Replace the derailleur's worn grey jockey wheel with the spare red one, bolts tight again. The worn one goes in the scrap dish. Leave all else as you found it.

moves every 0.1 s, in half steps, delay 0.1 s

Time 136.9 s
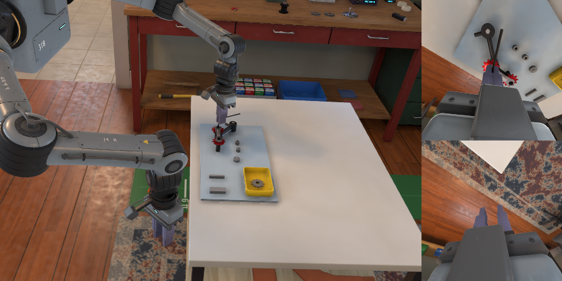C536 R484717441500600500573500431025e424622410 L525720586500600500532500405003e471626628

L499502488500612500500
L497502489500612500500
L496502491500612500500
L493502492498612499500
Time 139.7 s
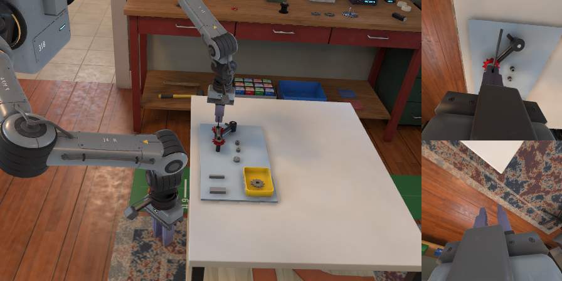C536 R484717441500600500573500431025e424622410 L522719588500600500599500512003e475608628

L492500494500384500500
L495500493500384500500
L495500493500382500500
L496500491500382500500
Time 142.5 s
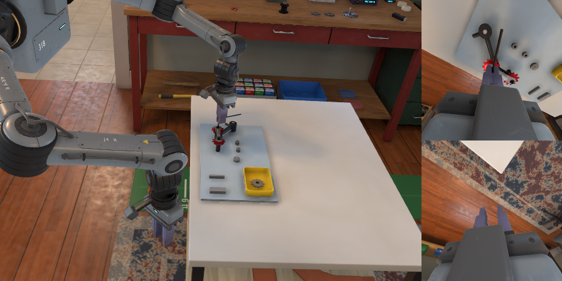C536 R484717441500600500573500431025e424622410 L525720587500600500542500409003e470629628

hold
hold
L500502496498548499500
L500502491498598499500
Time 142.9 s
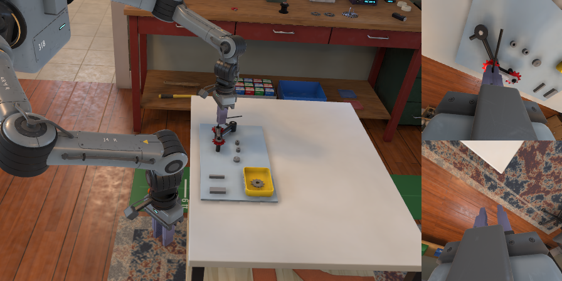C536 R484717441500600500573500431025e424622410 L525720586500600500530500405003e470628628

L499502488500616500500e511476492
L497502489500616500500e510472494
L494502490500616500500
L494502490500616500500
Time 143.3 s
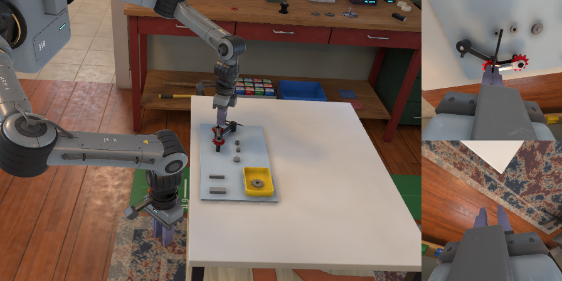C536 R484717441500600500573500431025e424622410 L525720585500600500457500410003e472624627

L492502494500618500500
L491502495500618500500
L490502497500616500500e507472499
L489502499500616500500
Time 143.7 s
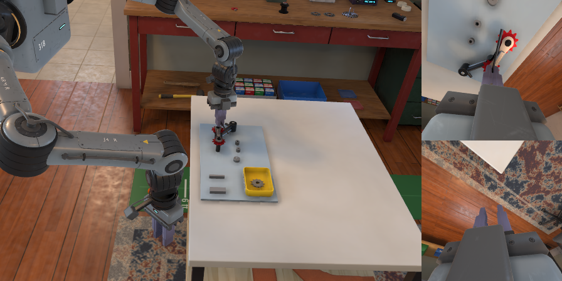C536 R484717441500600500573500431025e424622410 L523720583500600500401500487003e473618626

L490502502500616500500
L490502502500616500500
L491502504500618500500
L493502505500618500500e507468495
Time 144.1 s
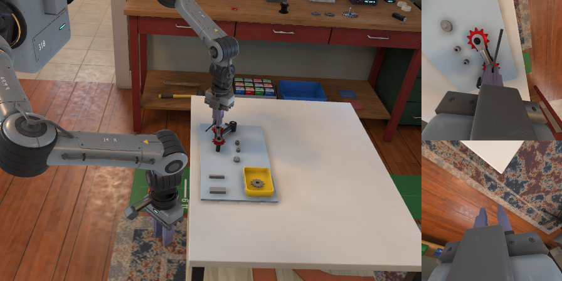C536 R484717441500600500573500431025e424622410 L521720584500600500420500560003e474614627

L496502507500616500500
L498502508500616500500
L500502509500616500500
L501502507500616500500
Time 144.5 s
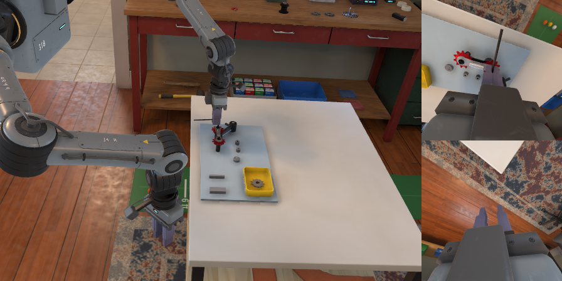C536 R484717441500600500573500431025e424622410 L520720586500600500507500600003e475606626

L504502506500616500500e506482488
L506502505500612500500e505492491
L507502504500612500500e503500495
L508502502501612498500e502502496
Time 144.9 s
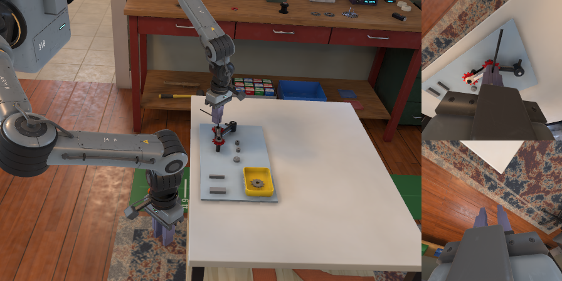C536 R484717441500600500573500431025e424622410 L521721588500600500580500560003e476603624

L509502500501610498500e500510500
L509500500500608500500e500510500
L505496498500570500500e496512507
L501490498500514500500
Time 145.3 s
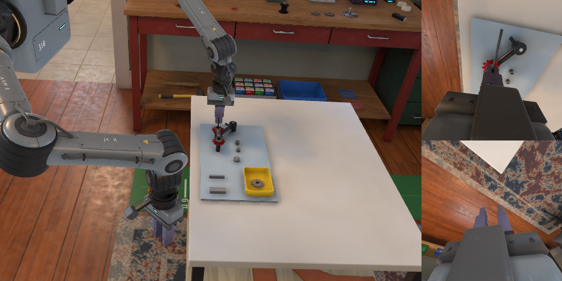C536 R484717441500600500573500431025e424622410 L522721588500600500600500491003e476605624

L496488498497454501500
L492494498498408499500
L489500499500388500500
L490500497500384500500
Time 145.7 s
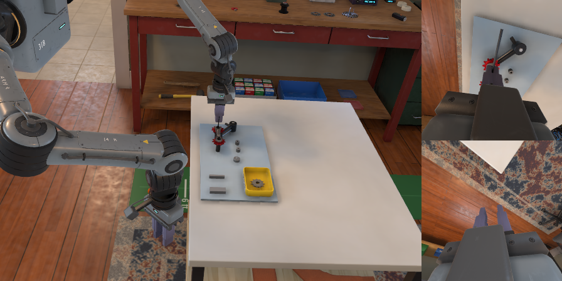C536 R484717441500600500573500431025e424621410 L522719588500600500599500517003e475608627

L494500495500382500500
L495500493500382500500
L496500491500384500500
L497500492500384500500
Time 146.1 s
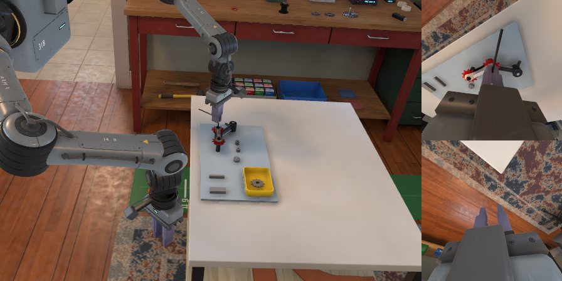C536 R484717441500600500573500431025e424621410 L520719586500600500540500592003e472615631

L500502491500382500500e496522498
L503502490500382500500e498518495
L504500488500382500500e500518491
L505500491499382502500
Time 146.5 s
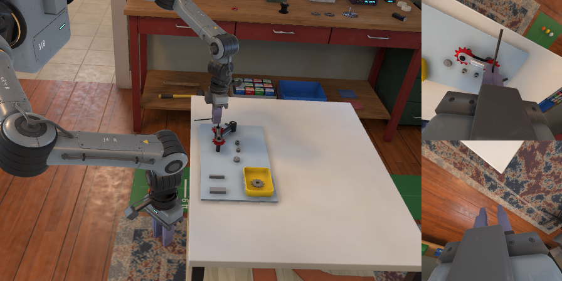C536 R484717441500600500573500431025e424622410 L520719584500600500454500589003e472620630

L507500495500384500500
L508500497500384500500
L510500498500382500500
L510500498500382500500
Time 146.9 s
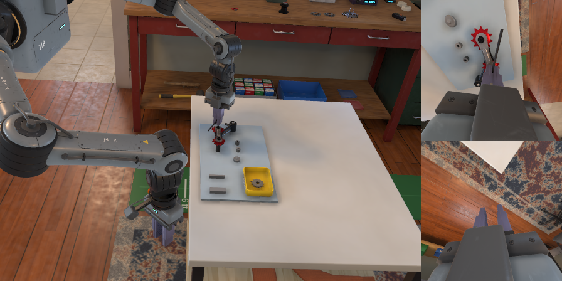C536 R484717441500600500573500431025e424622410 L522719583500600500402500520003e471625629

L509500500500382500500e502502492
L510500503500382500500e504496493
L510500507500384500500e501498498
L505500507500384500500e496504503
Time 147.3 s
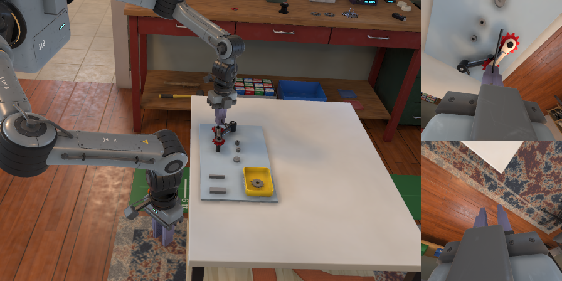C536 R484717441500600500573500431025e424622410 L524719583500600500423500437003e471626627

L504498509500382500500e498498504
L503500511500382500500e497502505
L502500510500382500500e496502507
L497500510500384500500e495504509
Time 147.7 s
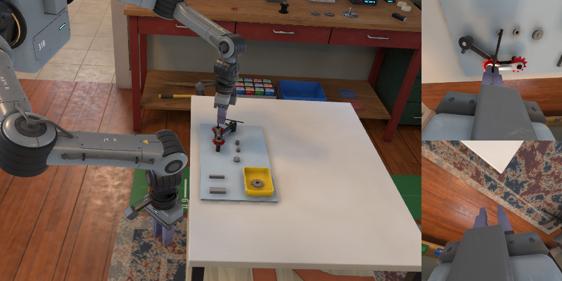C536 R484717441500600500573500431025e424622410 L525719586500600500500500400003e471627628

L497500505500418500500e497502505
L498504504500466500500
L500504500
L500506500500504500500
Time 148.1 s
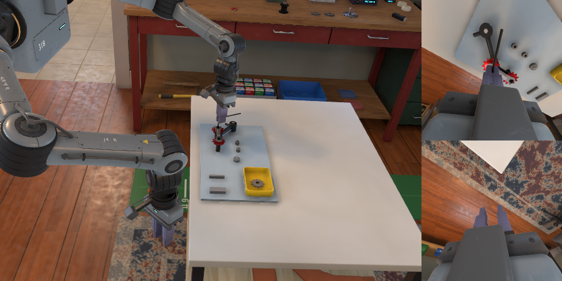C536 R484717441500600500573500431025e424622410 L524719587500600500547500411003e470627629

L501506498500512500500
L501506498500522500500
L501508498500520500500
hold
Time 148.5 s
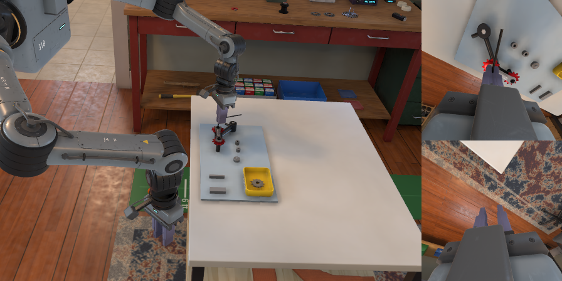C536 R484717441500600500573500431025e424622410 L525720586500600500539500408003e471627628

hold
L500502496500550500500
L500502491500600500500
L499502488500616500500
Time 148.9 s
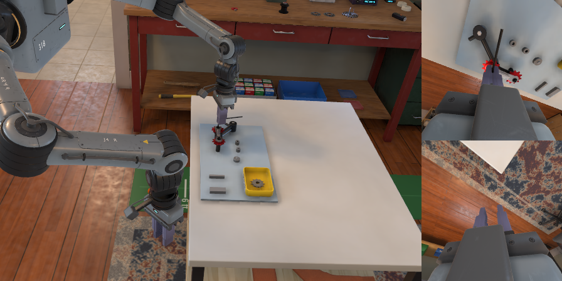C536 R484717441500600500573500431025e424622410 L525721586500600500510500401003e471626627

L497502489498616499500
L494502490498616499500e507478499
L493502492500618500500e509472496
L492502494500618500500
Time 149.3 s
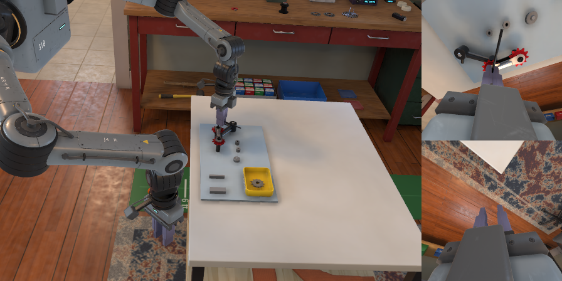C536 R484717441500600500573500431025e424622410 L524721584500600500430500429003e473621626

L491500495500616500500
L490500497500616500500
L489502499500616500500
L491502500500616500500e506470496
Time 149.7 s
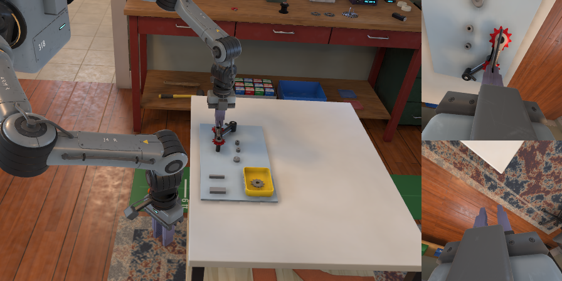C536 R484717441500600500573500431025e424622410 L522721583500600500400500509003e474616627

L490502502500618500500e507466495
L491502504500618500500e507470495
L493502505500616500500e505470494
L495502506500616500500
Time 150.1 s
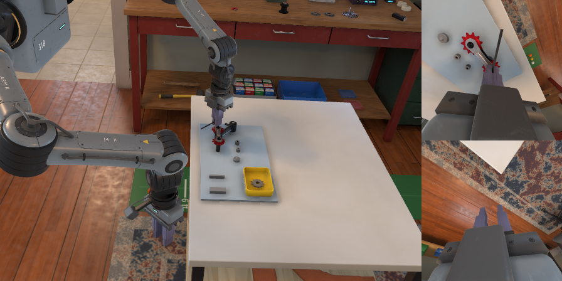C536 R484717441500600500573500431025e424622410 L520721584500600500436500576003e475610626

L496502507500618500500
L500502509500618500500
L501502507500616500500e504486493
L504502506501614498500e503498499
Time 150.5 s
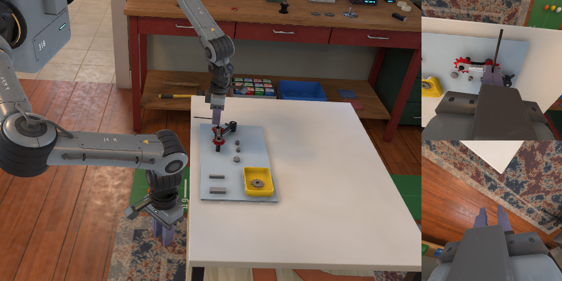C536 R484717441500600500573500431025e424622410 L520721586500600500529501596003e476604624

L504502505501612498500e502504501
L507500504500612500500e500504500
L507500504500612500500e500502500
L508502502500612500500e502504496
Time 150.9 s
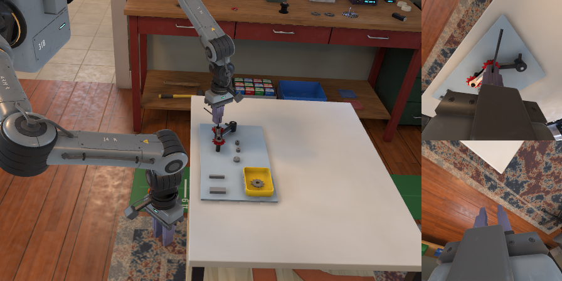C536 R484717441500600500573500431025e424622410 L521721588500600500591500542003e476604624

L509500500500610500500e505506496
L505496498500570500500e500512504
L501490498500512500500
L496490498497454501500e494516520
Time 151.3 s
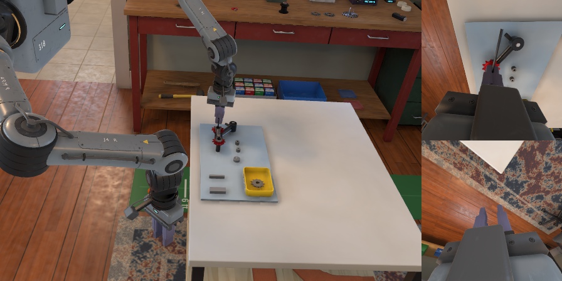C536 R484717441500600500573500431025e424621410 L523720588500600501598500481003e476606625

L492496498498410499500e492526525
L488500501500388500500
L490500497500382500500
L494500495500382500500
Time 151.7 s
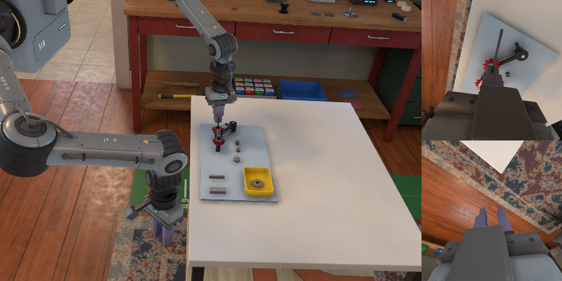C536 R484717441500600500573500431025e424622410 L521719588500600500588500547003e474611630

L495500493500382500500
L496500491500382500500
L497500489500384500500
L500500491500384500500e500514496
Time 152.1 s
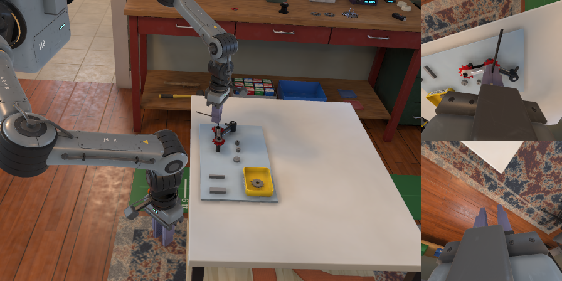C536 R484717441500600500573500431025e424622410 L520719586500600500518500598003e472618631

L503500490500382500500e498514495
L505498489500382500500e496520494
L505500491500382500500e497522492
L507502495500382500500e497522492
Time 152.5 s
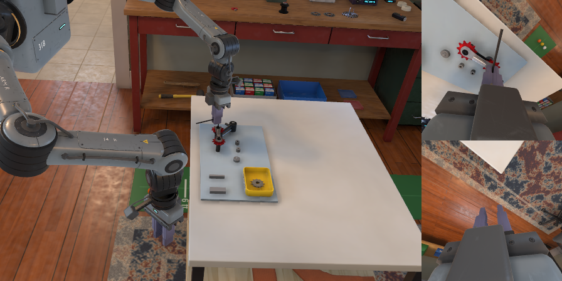C536 R484717441500600500573500431025e424622410 L520719584500600500436500576003e472621630

L508502497500384500500e497522492
L510500498500384500500
L510498498500382500500
L509500500500382500500e502506492
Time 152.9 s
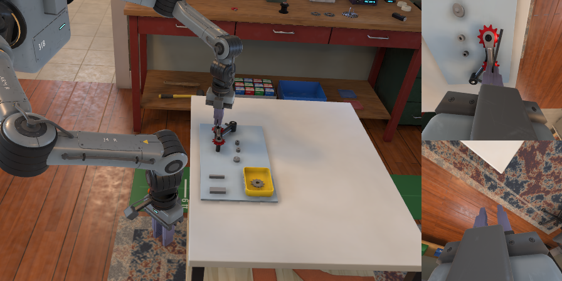C536 R484717441500600500573500431025e424622410 L522719583500600500400500510003e471625628

L510500503500382500500e500502496
L510500507500382500500e501498498
L507500508500384500500e497502501
L504500509500384500500e498498504
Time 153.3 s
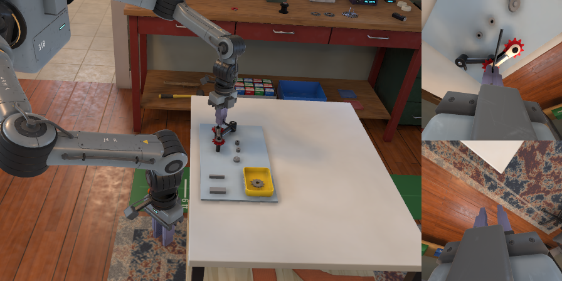C536 R484717441500600500573500431025e424622410 L524719584500600500438500421003e471627627

L502500510500382500500e497502505
L500500509500382500500e495500509
L497500510500384500500e495504509
L499500506500418500500e494506508
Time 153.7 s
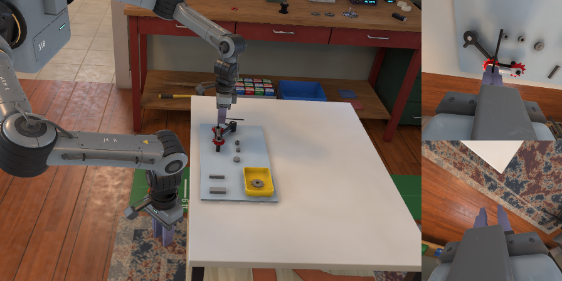C536 R484717441500600500573500431025e424622410 L524719586500600500511500401003e471627628

L499502502500466500500
L500504500
L500504500500502500500
L500506500500512500500
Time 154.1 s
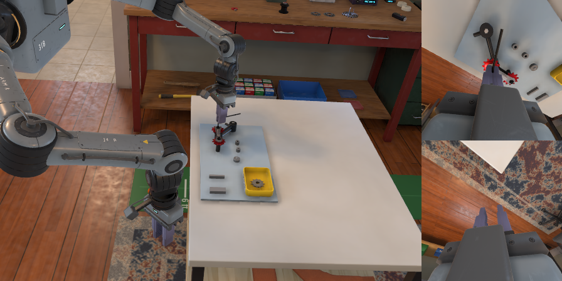C536 R484717441500600500573500431025e424622410 L524720587500600500546500411003e470628629

L501506498500524500500
L501508498500520500500
hold
hold
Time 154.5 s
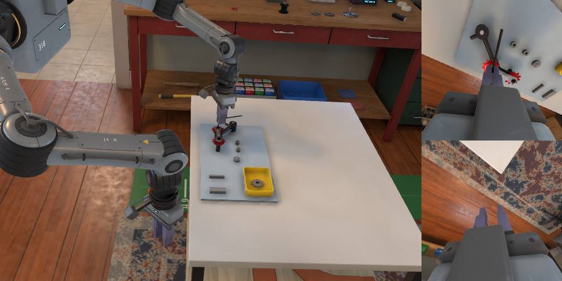C536 R484717441500600500573500431025e424622410 L525721586500600500535500406003e470628628

L500502496500550500500
L500502491500600500500
L499502488500616500500e508476493
L497502489500616500500e510474494
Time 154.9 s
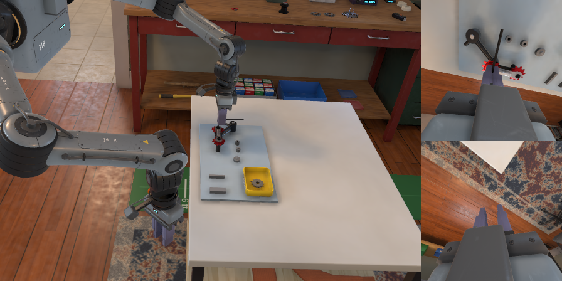C536 R484717441500600500573500431025e424622410 L525721585500600500488500401003e472625627

L494502490500616500500e506480496
L493502492500618500500e506478496
L492502494499618502500
L489502495499616502500
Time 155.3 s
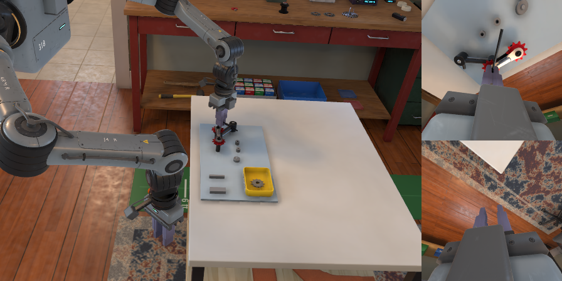C536 R484717441500600500573500431025e424622410 L524721584500600500416500446003e473619626

L490502497500616500500
L489502499500616500500
L490502502500616500500e504468500
L490502502500618500500
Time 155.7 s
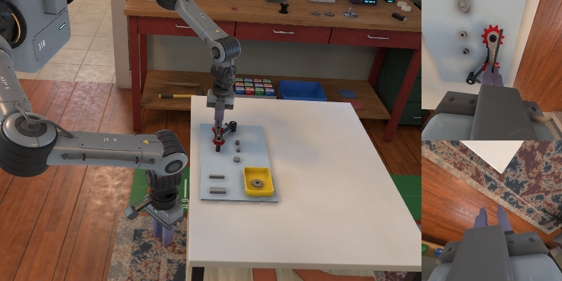C536 R484717441500600500573500431025e424622410 L522721583500600500405500531003e474614626

L491502504500618500500
L493500505500616500500
L495502506500616500500
L496502507500616500500e506466488
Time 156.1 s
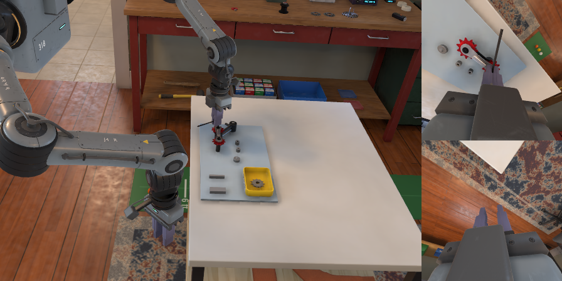C536 R484717441500600500573500431025e424622410 L520721585500600500463500593003e475608626

L500500509500618500500e508472488
L501500507500618500500e504482493
L504500506500614500500e505494496
L506500505500612500500e500502500
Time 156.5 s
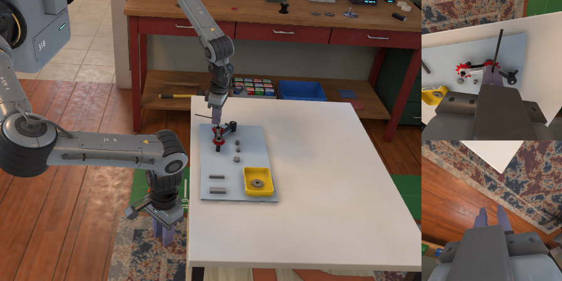C536 R484717441500600500573500431025e424622410 L520721587500600500539500592003e476604624

L507500504500612500500e501502498
L507500504500612500500e502500496
L509500500500612500500e501508498
L509500500500608500500e500510500
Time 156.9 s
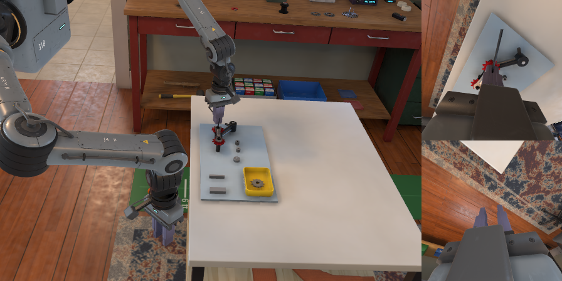C536 R484717441500600500573500431025e424622410 L522721588500600500598500521003e476605624

L505496498498570499500e499506506
L501490498498512499500e494508517
L495488497500454500500e491518522
L491496500500410500500e490526524
